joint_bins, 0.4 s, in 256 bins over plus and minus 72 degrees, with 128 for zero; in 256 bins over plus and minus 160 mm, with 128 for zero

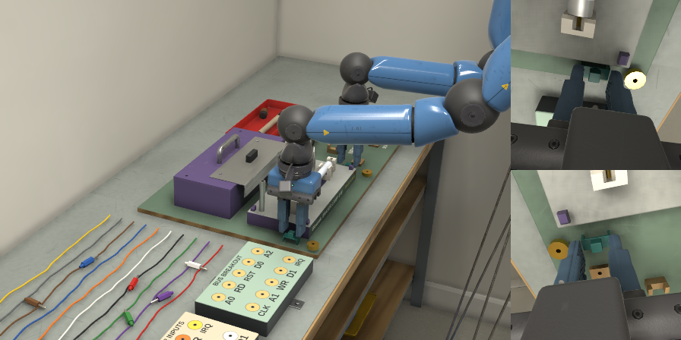R joints 6 -5 101 0 -96 -66, 403 -248 50, 0 0 -100, 87 -50 0, 28. L joints -17 30 54 0 -84 -103, 578 59 50, 0 0 -100, -87 50 0, 26. Torso joints 819. Base. Camera 788 1435 873, -9 -89 -45, -100 8 2

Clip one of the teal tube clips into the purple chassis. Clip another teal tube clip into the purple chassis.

128 128 126 128 130 128 75 128 129 124 128 131 128 71 128 128 128 128
